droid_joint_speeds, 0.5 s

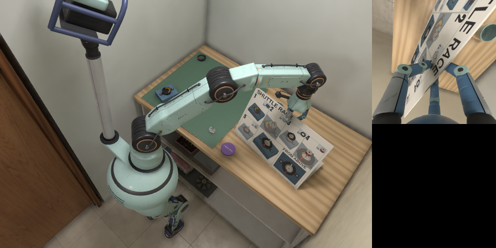R joints 38 41 51 2 85 -30, 483 -385 267, -6 0 -100, 99 -14 -6, 10, tips 0 -15 147, 10 8 147, -10 8 146. Torso joints 296. Base. Camera -386 -577 1281, 43 40 -81, 69 -73 0

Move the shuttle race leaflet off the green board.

[-0.02, 0.10, -0.08, 0.14, -0.25, 0.00, 0.65, 0.000, -0.016, 0.000, 0.022, 0.011, -0.002, -0.036, 0.017, -0.004, 0.000, 0.000, 0.000, 0.000]
